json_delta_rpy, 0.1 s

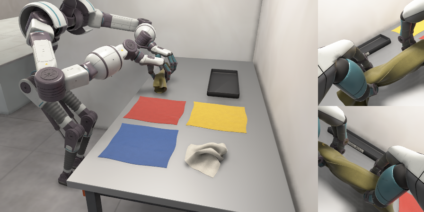R 719 -104 925, 27 15 -95, 94 15 30, 25, tips 22 35 153, 30 79 155, 6 82 155. L 724 35 925, 29 -17 -94, -95 9 -31, 22, tips 22 -37 153, 30 -80 155, 6 -79 154. Base. Camera 1040 -1446 1435, -22 87 -44, 97 24 0

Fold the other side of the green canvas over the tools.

{"right": {"position": {"x": 0.0, "y": 0.2, "z": 3.1}, "rotation": {"roll": 0.0, "pitch": -2.5, "yaw": 0.0}, "grip": 0.19}, "left": {"position": {"x": -0.4, "y": 0.1, "z": 3.1}, "rotation": {"roll": 0.1, "pitch": -2.5, "yaw": 0.0}, "grip": 0.21}}
